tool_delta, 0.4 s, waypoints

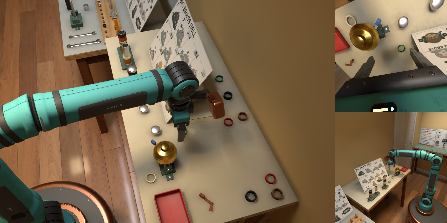R 31 840 548, -1 100 0, -18 0 98, 98. Camera 959, 0 81 58, 100 0 0

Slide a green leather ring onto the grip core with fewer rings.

R467514576500499500500
